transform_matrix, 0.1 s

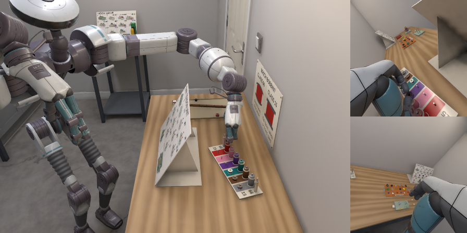R 636 -292 1270, 0 0 -100, 100 0 0, 119, tips 21 -14 152, 30 130 154, 6 130 155. L 767 341 898, 2 -5 -100, -60 80 -5, 3, tips 24 -41 133, 27 -74 135, 9 -55 84. Base. Camera 1231 -547 1643, -56 64 -53, 77 64 -4
right matrix: 0.000 1.000 0.002 0.636 1.000 0.000 0.003 -0.292 0.003 0.002 -1.000 1.270; gripper: 0.119; thumb: 0.021 -0.014 0.152; index: 0.030 0.130 0.154; middle: 0.006 0.130 0.155
left matrix: -0.800 -0.600 0.024 0.767 -0.600 0.798 -0.050 0.341 0.011 -0.055 -0.998 0.898; gripper: 0.003; thumb: 0.024 -0.041 0.133; index: 0.027 -0.074 0.135; middle: 0.009 -0.055 0.084
base: 0.000 0.000 0.000

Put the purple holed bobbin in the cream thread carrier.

right matrix: 0.000 1.000 0.002 0.637 1.000 0.000 0.004 -0.292 0.004 0.002 -1.000 1.269
left matrix: -0.784 -0.620 0.037 0.787 -0.621 0.783 -0.044 0.301 -0.002 -0.057 -0.998 0.879; gripper: 0.000; thumb: 0.024 -0.044 0.132; index: 0.027 -0.072 0.134; middle: 0.009 -0.054 0.084
